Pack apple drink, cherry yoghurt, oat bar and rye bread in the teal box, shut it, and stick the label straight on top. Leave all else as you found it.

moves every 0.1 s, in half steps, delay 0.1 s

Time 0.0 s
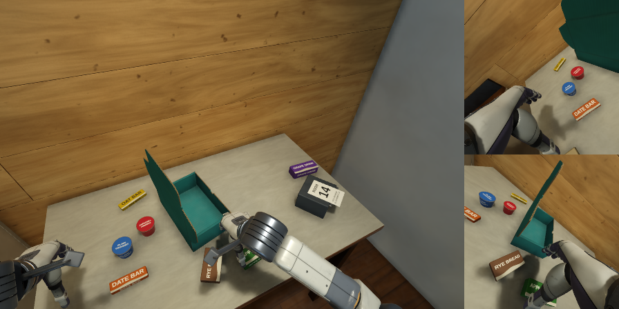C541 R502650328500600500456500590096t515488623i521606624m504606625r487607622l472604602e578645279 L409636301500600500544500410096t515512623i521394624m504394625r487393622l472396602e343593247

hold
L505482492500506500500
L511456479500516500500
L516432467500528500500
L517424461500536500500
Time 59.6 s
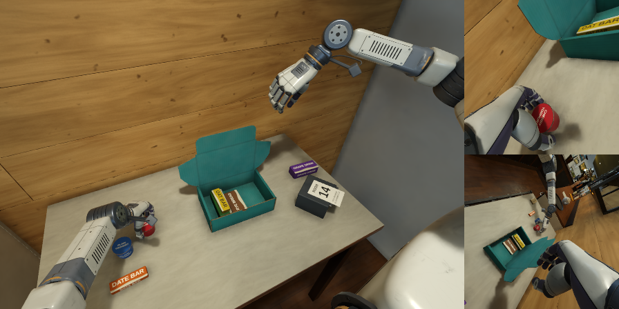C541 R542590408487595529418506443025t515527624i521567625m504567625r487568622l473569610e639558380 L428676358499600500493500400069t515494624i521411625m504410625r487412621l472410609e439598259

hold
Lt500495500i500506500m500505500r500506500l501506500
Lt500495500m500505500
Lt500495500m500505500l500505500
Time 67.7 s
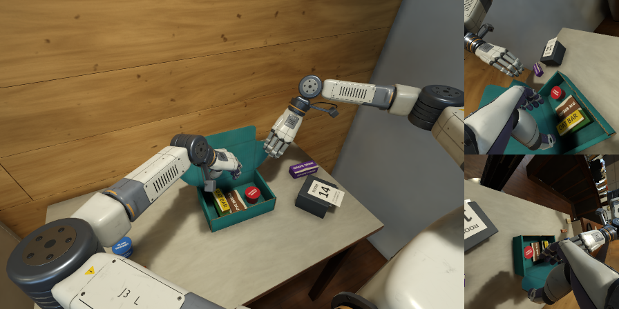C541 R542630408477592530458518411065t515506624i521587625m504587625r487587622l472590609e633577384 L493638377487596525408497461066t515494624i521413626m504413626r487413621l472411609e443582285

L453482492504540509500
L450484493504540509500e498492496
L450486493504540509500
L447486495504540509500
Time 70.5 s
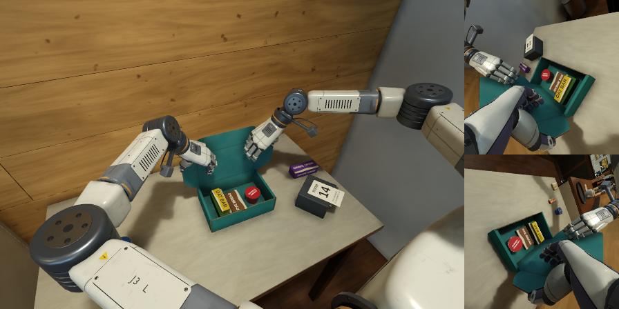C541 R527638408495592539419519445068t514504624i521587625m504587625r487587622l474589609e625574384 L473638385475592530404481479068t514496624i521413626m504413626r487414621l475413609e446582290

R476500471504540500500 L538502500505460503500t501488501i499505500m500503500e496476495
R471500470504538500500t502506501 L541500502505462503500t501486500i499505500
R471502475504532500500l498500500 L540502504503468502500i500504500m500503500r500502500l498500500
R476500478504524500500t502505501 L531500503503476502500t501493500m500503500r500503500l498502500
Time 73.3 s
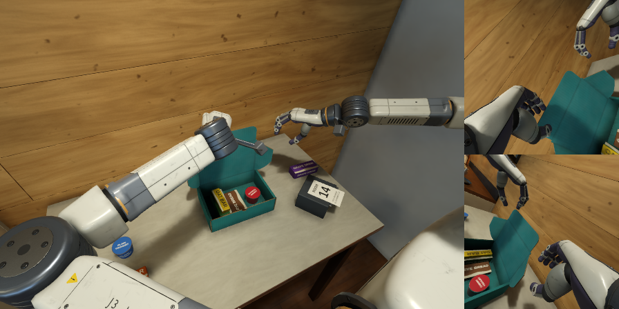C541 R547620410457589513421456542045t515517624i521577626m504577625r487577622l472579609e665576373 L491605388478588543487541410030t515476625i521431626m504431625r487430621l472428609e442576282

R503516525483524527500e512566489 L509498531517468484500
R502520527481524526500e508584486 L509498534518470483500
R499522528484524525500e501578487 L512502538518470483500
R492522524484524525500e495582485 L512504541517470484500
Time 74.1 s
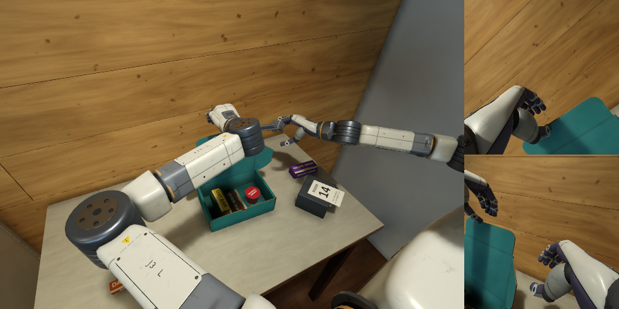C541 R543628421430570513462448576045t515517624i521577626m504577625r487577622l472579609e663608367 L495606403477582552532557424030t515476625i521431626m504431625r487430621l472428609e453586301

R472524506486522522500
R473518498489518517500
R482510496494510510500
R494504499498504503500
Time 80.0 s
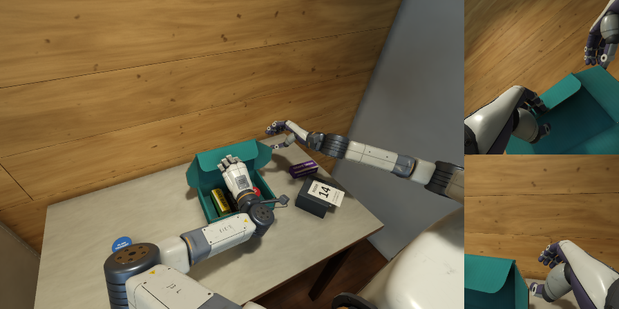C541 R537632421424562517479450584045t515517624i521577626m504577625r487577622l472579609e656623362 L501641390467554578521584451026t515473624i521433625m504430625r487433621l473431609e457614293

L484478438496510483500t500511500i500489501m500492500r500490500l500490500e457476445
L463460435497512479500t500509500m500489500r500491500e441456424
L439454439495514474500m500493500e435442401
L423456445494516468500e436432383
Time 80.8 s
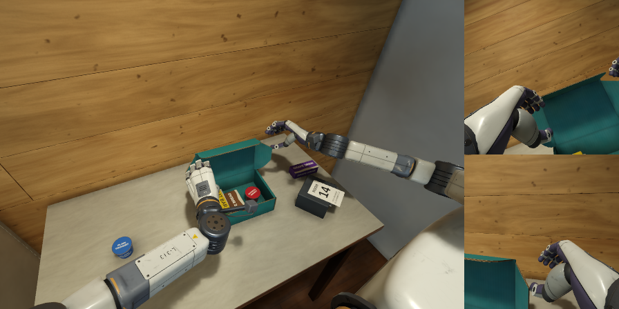C541 R537632421424562517479450584045t515517624i521577626m504577625r487577622l472579609e656623362 L480629371504566575538569438045t515483624i521423625m504423625r487423622l473421609e437593253

L401486523494518468500
L406496538496516469500
L420514554496516472500
L439526561496514476500
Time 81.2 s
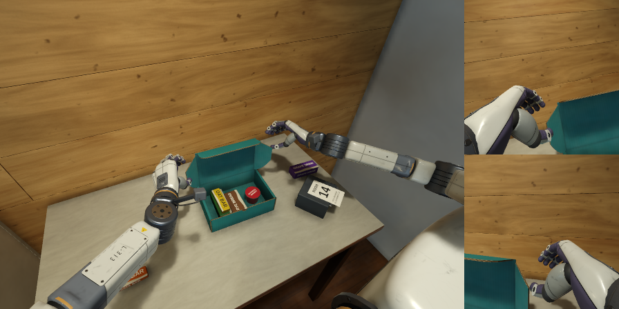C541 R537632421424562517479450584045t515517624i521577626m504577625r487577622l472579609e656623362 L463627375525565572544559432045t515483624i521423625m504423625r487423622l473421609e437589248

L471530558495510481500
L497524547497506486500
L508512526
L504504509
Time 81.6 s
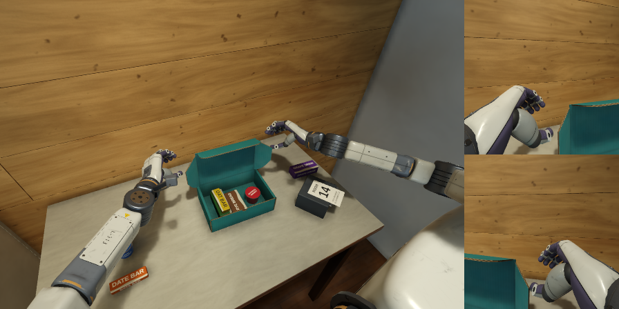C541 R537632421424562517479450584045t515517624i521577626m504577625r487577622l472579609e656623362 L456632387541562567546549426045t515483624i521423625m504423625r487423622l473421609e439598257

hold
hold
hold
R487500487501496498500 L521498501499506502500
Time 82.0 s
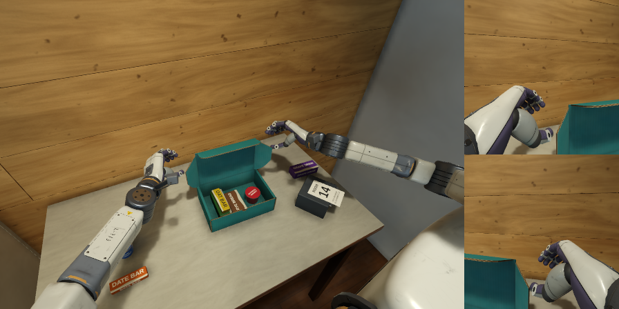C541 R537632421424562517479450584045t515517624i521577626m504577625r487577622l472579609e656623362 L456632387541562567546550426045t515483624i521423625m504423625r487423622l473421609e439598257

R475498473502490497500 L541496502499512506500
R467496466503484492500 L551496501496518510500
R466498465505478489500 L549500500494522513500
R466502465507472485500 L548502499493528515500
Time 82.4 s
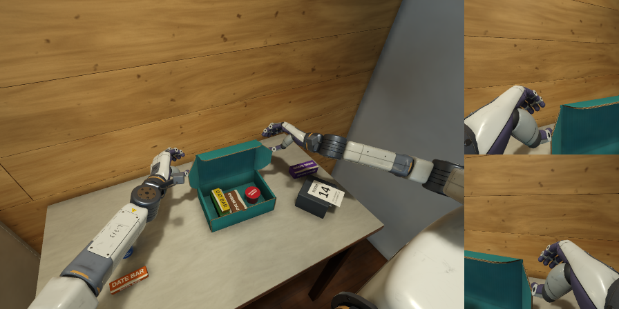C541 R533632417424564513472450582045t515517624i521577626m504577625r487577622l472579609e655621364 L463632387543564563539550423045t514483624i521423625m504423625r487423622l473421609e438596259

R470508465506470483500 L546508498493530515500
R475514468504474486500 L543516496494524513500t502501500
R481522467504482490500t502499500 L539522491496518510500t503501501
R489530465t503499500 L534528483
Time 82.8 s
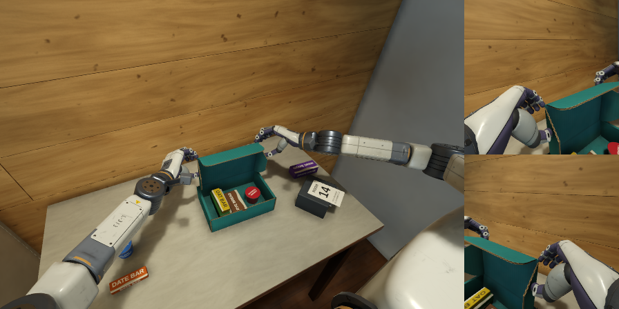C541 R528633410430572502452451572045t513517624i521577626m504577625r487577622l472579609e653611370 L472633386547572552518550415045t513483624i521423625m504423625r487423622l473421609e438592263

R500532462 L527534475
R508534465e511530479 L519536469t504500500
R512536465t503499501 L516536467
R512540470 L513540471
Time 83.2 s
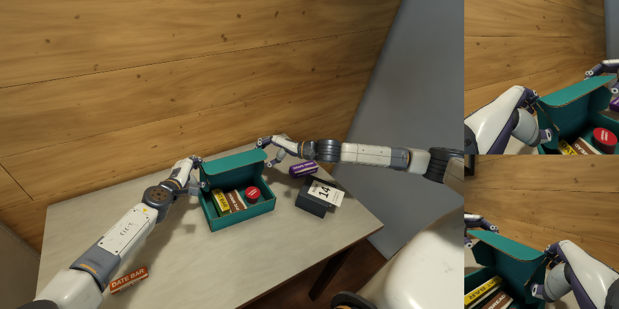C541 R527640402432573500448451570045t514517624i521578626m504577625r487577622l472579609e655616367 L478641381547573549514549414045t515483625i521422626m504423625r487423622l473421609e439597259

R511544471t503500501 L512544472i499501500
R509546475i500499500 L510546476t502501500
R509546477 L509546477
R511548483i500498500 L504546482t501501500
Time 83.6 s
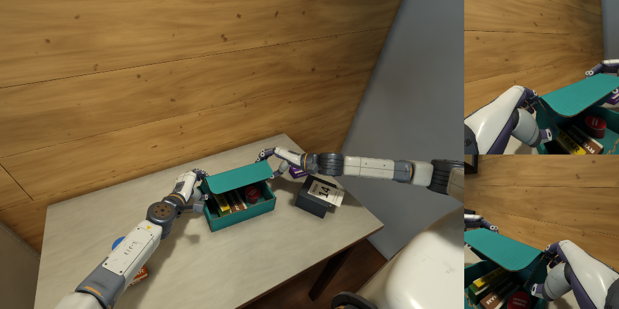C541 R530648396432573500448451570046t515517625i521578626m504577625r487577622l472579609e656622363 L480648376547573550514549414045t516483624i521422626m504423625r487423622l473421609e440603255

R512546489t502500500 L499544483i500502499
R510530495m499498500 L497530489
Rt502501499i500498499 Lt501499500i500502500m500501500r500503500l499503500
R501504503m499497500 Lt500493499i500503500m500502500r500505500l499504500
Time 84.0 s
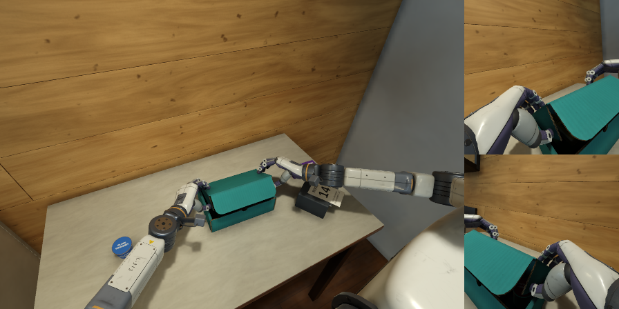C541 R532656393431573500448451570048t515515625i521577626m505579626r487577622l472579609e658627358 L480656372547573550514550414048t515485624i521423625m504421625r487423622l473421609e443611251

Rt502502499m499496499 Lt500491499
Rt501503500m500498500r500496500l500497500 Li500503500
Rt500508499i499497500m500497499r500495500l500495500 Li500504500m500503500l500502500
Rl500496500 L491496499t502497500i500502500m500502500r500499500l500500501
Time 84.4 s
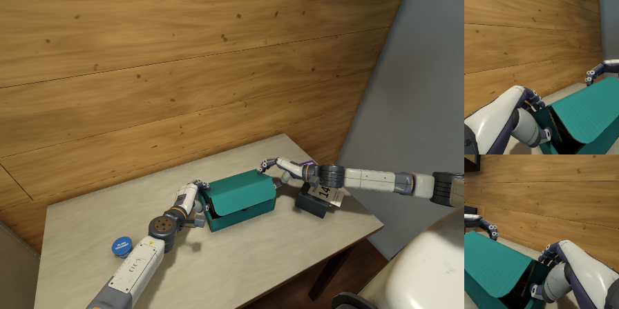C541 R532656394431573500448451570048t515515624i521577625m504579625r487577622l472579609e658627358 L480656372547573550514550414042t514480624i521424625m504421625r487428622l472425609e443612251

Rt501508499 L475484491497498501500t501505501i500495500m500496500r500492501l500495501
Ri500497500r500499500l500498500 L473470486496494502500t501514501i500488500m500490500r500486501l501488501
Rm500497500 L490460482495488504500t501517500i500485500m500488500r500486500l501487499
Rt501504500l500499500 L505458480494482506500i500490500r500489499
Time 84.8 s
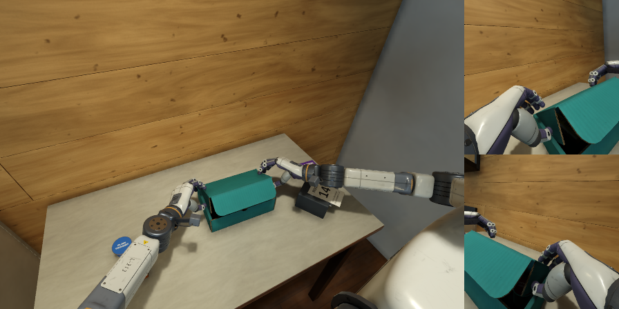C541 R532656394431573500448451570041t514520624i521576625m504578625r487572622l473574609e658627358 L476652370545574550515548414056t515487625i521417626m504416625r487418623l472416610e440603249

Rt501501500i500498500m500498500 L511456479493478507500l500495499
Rt501500501i500499500 L515452472489476510500t500502500l500498500
Rt501498501 L520448468484472511500
L534456476478472512500l500499500
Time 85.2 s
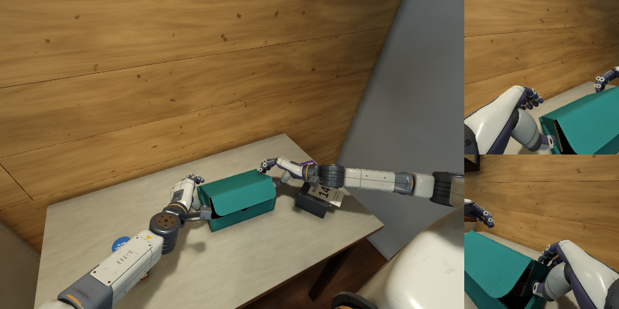C541 R532656394431573500448451570041t514521624i521576625m505578625r487572622l473574609e658627358 L478644366535578552525545415071t515496624i521410625m504410625r487410622l473409609e437588250

Rt501498500i499500500 L550472491473478514500
Rm500499500 L566494511464486516500
Rt501498500 L574510525462490516500
L578516530461492513500e538450644
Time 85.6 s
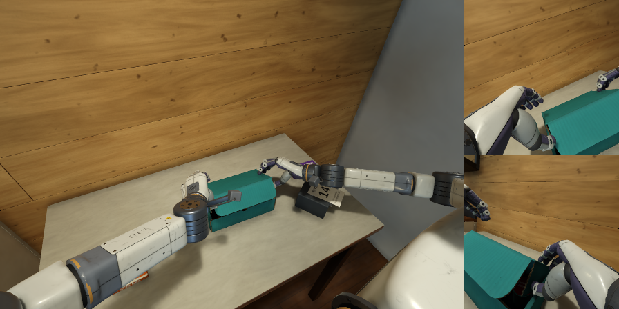C541 R532656394432573501448451570043t514520624i520576625m505579625r487572622l473574609e658627358 L488639364518591538536530412071t515496624i521410625m504410625r487410622l473409609e438573268

Ri501500500 L574518529465494511500e549454634
L558520524471496508500
L540526520481498505500
L520530517489498503500
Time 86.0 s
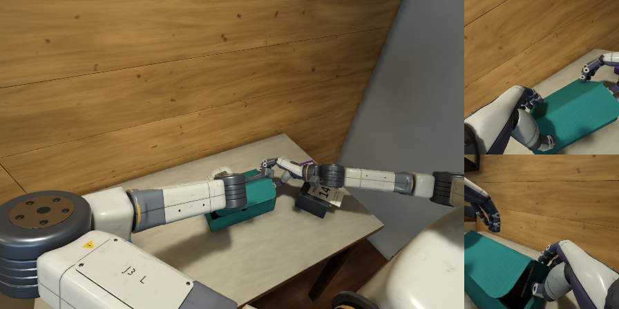C541 R532656394431573500448451570044t514519624i521577625m505579626r487572622l473574609e658627358 L501643368510598518538513408071t515496624i521410625m504410625r487410622l473409609e445567287

L509534515t500495500i500504500m500505500r500505500l500504501
Rt501499500 L504528512503500502500t500487500i500512500m500512500r500512500l500512500
L502518508514500504500m500512500r500512500
L501512503520500505500t500499500i500507500m499500500r500506500l499503499
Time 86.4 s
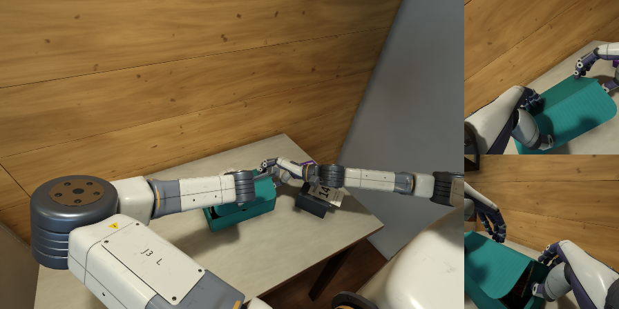C541 R532656394432573500448451570044t514518624i521576625m505579626r487572622l473574609e658627358 L503648371508599515539511408063t515492624i521415626m504414625r487415622l473415610e448570294

L500510500521500508500t501496500i500498500m500499500r501500500
Rt502500500 L499510502521500508500r500498500e498528499
Rt502501500r500499500e499504502 L498510503523500509500t501492500i500501500m500504500r500501500l500503500e500526500
Rt502500500r500505500l500506500 L498510503523500509500r500501500
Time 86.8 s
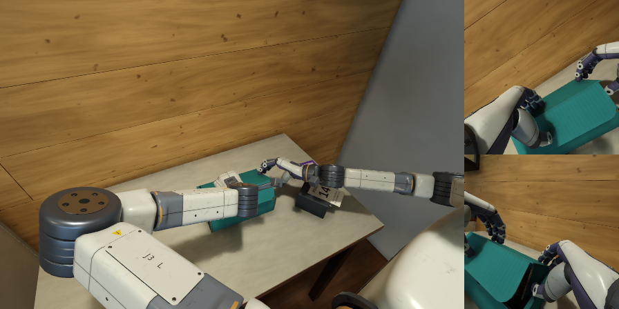C541 R532657394432573500448451570045t513517624i521576625m505578626r487572622l473574609e658627358 L503650372502595530538527411054t515486624i521419626m504416626r488420622l472418609e448577294

Rt502501500r500499500l500499500 L498508503521500508500t500494499i500504499m500505499r500501500l500504500
Rr500505500l500505500 L498510503521500508500t500494499i500504499m500504499r500501500l500504500
L498510503519500507500t500494500i500504500m500504500
L498506503513500506500t500495500l500503500
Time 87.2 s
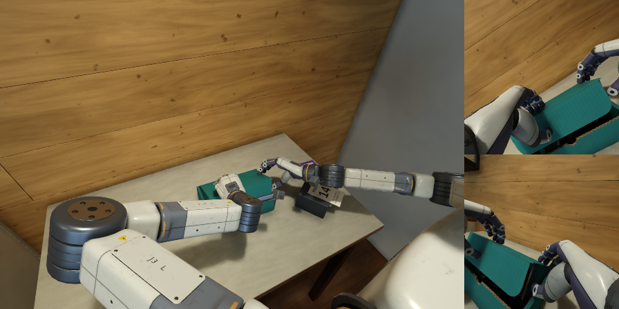C541 R532656394432573501448451570045t513517624i521576625m505578626r487573622l473575609e658627358 L503651373497591542536540416044t515481624i521423625m504421625r488421622l473423609e448581294

L498504503506500501500t500496500i500503500m500503500r500501500l500502500
Lt500496500l500502500
Lt501495500i500503500m500503500l500503500
L500500500r500501500
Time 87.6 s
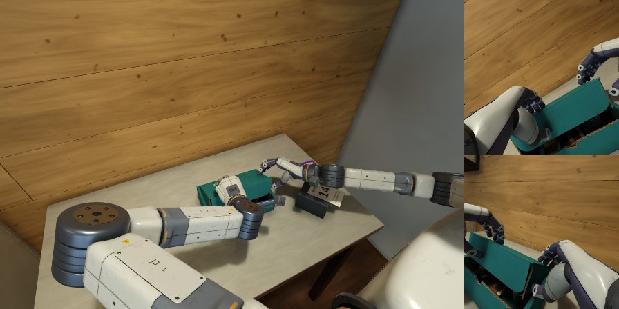C541 R532656394432573500448451570045t513517624i521576625m505578626r487577622l473579609e658627358 L503652373495588547535545418039t515479624i521426625m504424625r488422622l473426609e448584294

Lt501496499
L499502502t501494499i500504499m500504499l500502500
Lr500501500l500502500
hold
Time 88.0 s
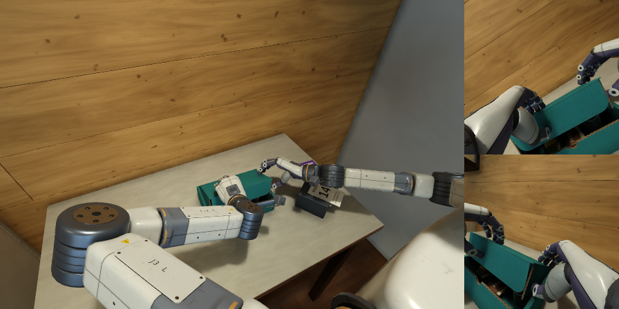C541 R532656394432573500448451570045t513517624i521576625m505578626r487577622l473579609e658627358 L503652373495588547535545418037t515478624i521427625m504425625r488423622l473428609e448584294

L500502500i500503500
Lr500501500
L500504500t500496500i500502500m500503500
L500512496507500504500t500499500i500501500m500501500
L503522492513500506500t500502500i500499500m500499500r500498500l500498500
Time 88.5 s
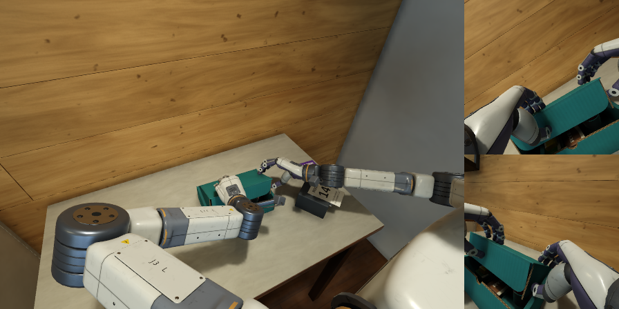C541 R532656394432573500448451570045t513517624i521576625m505578626r487577622l473579609e658627358 L503652373495588547535546418037t515478624i521427625m504425625r488424622l473430609e448585294

L504528490515500507500t500503500i500498500m500497500l500497500
R504498505t503500500i500501500 L501526491511500505500t500502500r500499500
R522486514 L501520491499498502500m500499500
R544472525 L501516494487498499500e504490509
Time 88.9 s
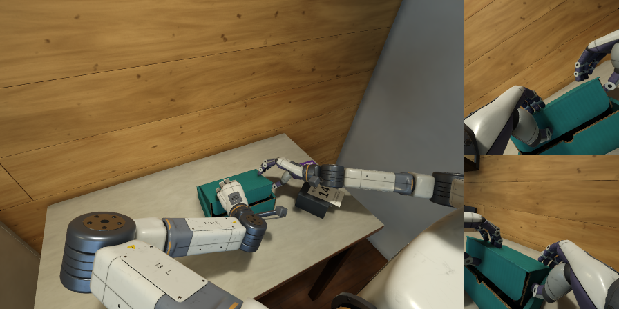C541 R533656394432573500448451570046t513516624i521577625m505578625r487577622l473579609e659626358 L503656371492583555532554422043t515481624i521424625m504422625r488422622l473427609e449591294

R561462538 L503514495474496496500
R567458548 L505514492466496493500t500497499i500501499
R555462548t499500500 L505518489464498490500
R544468539502500501500t499507500i500493500m499493500r500492500l500494500 L506520487465500488500t500499500m500503499
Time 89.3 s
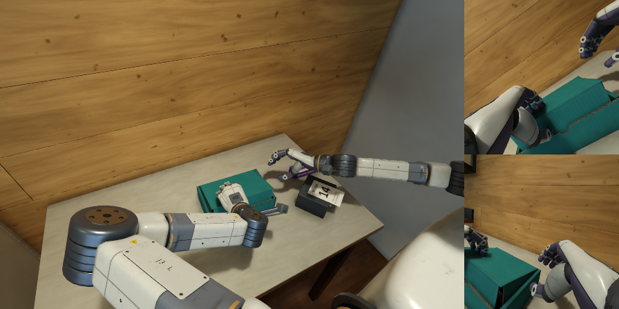C541 R543649401431573500448451570046t516517624i521577625m505578625r487577622l473579609e667617360 L504658370493591541536541416044t515481624i521424625m504420626r488423622l473427609e450587296

R547480515506498501500t500502500i500499500m499499500r500495500 L505522489470500488500m500505499e501480506
R558488494511498505500t501509499i499495499m500497499r500495500l500494500 L504522490477500491500m500505499e503486507
R571492480516496508500t500504500i500495500m500494500r500494500l500496500 L504520493486500496500m500505499e503494507
R576494476520496510500i500496500m500495500l500495500 L503516495e506500509
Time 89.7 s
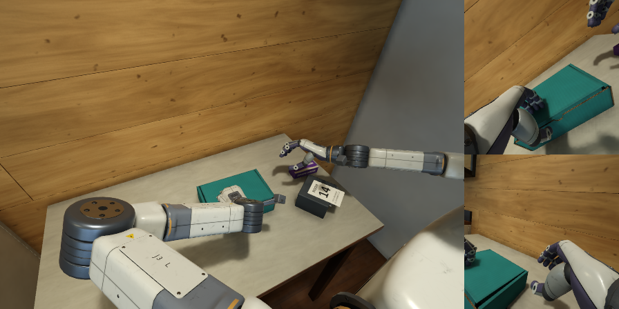C541 R555644405430571504449446567036t515523624i521573625m504574625r487572622l473573609e678610354 L505663366500598520538519409042t515480624i521425624m504422625r488423622l473427609e450583297

R574494475523496509500t499502500i500497500m500496500l500495500 L502504497497498501500m500504500e502500504
R572496474523498509500t500503500i500496500m500495500 L501488498e498494499
R571496476524498510500i500496500m500496500 L499470502e497478498
R575498471524498510500t500501500i500499500m500499500e535534402 L499462502t500502500i500500501m500499501l500494500
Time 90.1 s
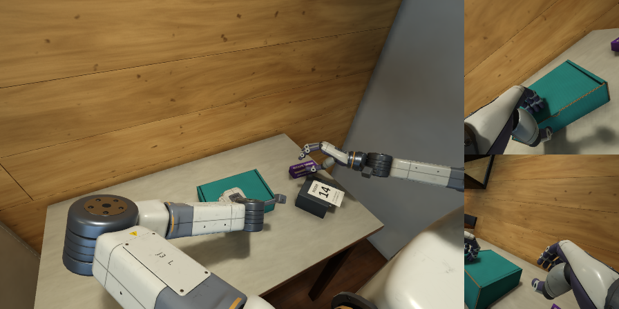C541 R568643401426566512451435558028t515525624i521569625m504569625r487566622l473568609e686613342 L506664366500598518539517409040t515480624i521425624m504425625r488423622l473427609e450583297

R580500465527500510500t501508498i500497499m500498499e530532394 L500458500i500499501
R586506459528500508500t500500501i499500500m500499500e527526388 L500462500m500498500
R591508453529502506500t500507498i500496499m500497499 L500476500
R592514446529502506500t501512497i500493499m500496499 Lt500501500
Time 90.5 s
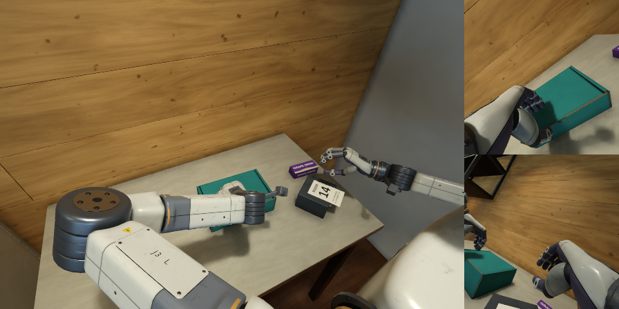C541 R587642393421557524456420541021t516530624i521565625m504565625r487566622l473568609e694620315 L506655366500598519539517409043t515482624i521424625m504424625r488423622l473421609e449577296

R591520441528504503500t499500500i500501500m500500501
R583530438528506501500t499494502i500503501m500502501
R568544436524506499500
R547556442520504498500
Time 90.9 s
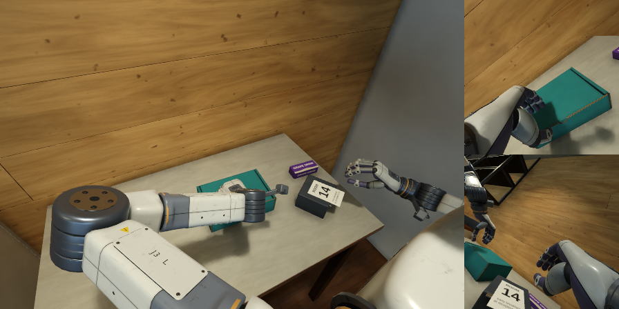C541 R603646383421550536458414527016t515533623i521564625m504564625r487566622l473568609e695621296 L506655366500598519539517409044t515483624i521424625m504424625r488423622l473421609e449577296

R527574453517504496500
R507580466512506496500
R491570485508504495500
R484550495505502496500
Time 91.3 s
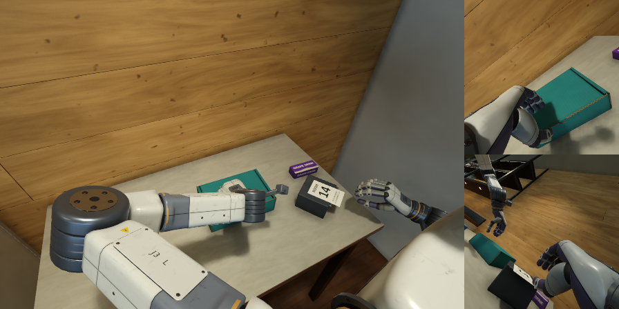C541 R610659373424547545457412518022t514528624i521566625m504566625r487566622l473568609e690626283 L506655366500598519539517409044t515483624i521424625m504424625r488423622l473421609e449577296

R487524502504500498500
hold
hold
hold
